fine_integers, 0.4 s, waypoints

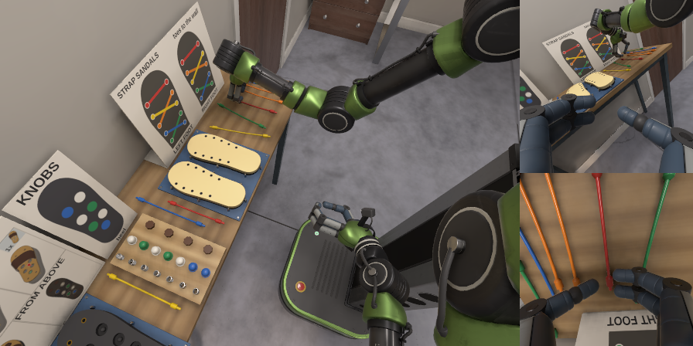R 624 -304 852, 4 -3 -100, 2 100 -3, 17, tips 0 -18 129, 12 16 131, -12 16 131. L 245 42 930, 87 -45 -20, -48 -72 -50, 27, tips 0 22 129, 12 -21 131, -12 -21 131. Base. Camera 304 363 1586, 16 -46 -87, -93 -37 3
62404,-30389,85236,261,30959,-527,1710,0,-1784,12927,1151,1637,13076,-1151,1636,13076,24483,4156,93024,-21005,11647,-19643,2661,0,2245,12939,1152,-2115,13076,-1151,-2136,13059,0,0,0

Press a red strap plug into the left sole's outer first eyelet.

62170,-30281,84374,145,30910,-551,1711,0,-1785,12956,1151,1636,13085,-1152,1635,13085,24493,4153,93010,-21001,11643,-19648,2692,0,2274,12928,1151,-2158,13065,-1151,-2148,13051,-2,-1,-1
